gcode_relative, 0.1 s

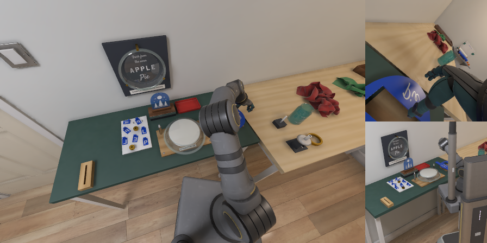R 561 -89 877, 0 0 -100, 31 -95 0, 78, tips 12 -6 104, 20 84 105, 6 85 105. Base. Camera 13 169 1460, 59 8 -80, 13 -99 0

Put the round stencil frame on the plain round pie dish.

G91 G1 X0.1 Y-0.4 Z-9.2
